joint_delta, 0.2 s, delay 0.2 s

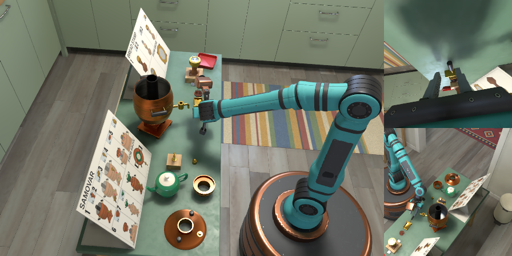R joints 15 -2 125 -51 49 96, 580 -276 47, 13 -65 -75, 98 19 0, 35. Base. Camera 550 828 1194, 5 -66 -75, -99 -11 4

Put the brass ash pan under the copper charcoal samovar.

R505526508464478542500 B500500500
